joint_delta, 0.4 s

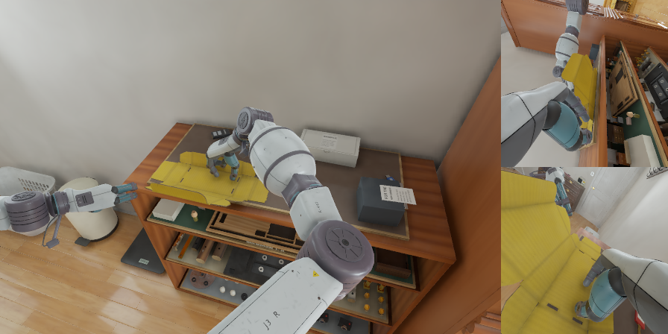R joints 105 32 -73 76 103 -71 -53, 827 -60 36, 1 0 -100, 1 100 0, 22, tips 21 29 154, 22 89 155, 9 55 93. L joints 81 77 -73 137 0 -28 29, 631 194 61, 77 0 -64, -30 88 -36, 18, tips 21 -39 153, 30 -77 154, 6 -77 154. Torso joints 389. Base. Camera 193 -401 715, 69 26 -68, 31 -95 -5

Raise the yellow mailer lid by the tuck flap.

R494495492492493501495507t500497500i499508500m499500500 L407417496486264446556499t500499500i500500501m500500500 B500500500
